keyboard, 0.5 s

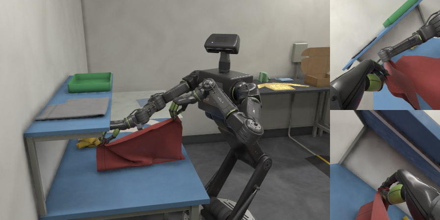R -309 587 1291, -55 82 -15, -79 -57 -23, 0, tips 17 43 122, 23 55 127, 9 54 127, -12 47 121, -27 49 109. L 48 482 1345, -31 95 0, 95 31 2, 0, tips 14 -59 116, 25 -61 126, 4 -55 123, -12 -52 122, -27 -54 109. Base. Camera 1574, 0 31 95, 100 1 0

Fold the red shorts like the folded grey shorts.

R> d1 r1 s4 L> d1 r2 s8
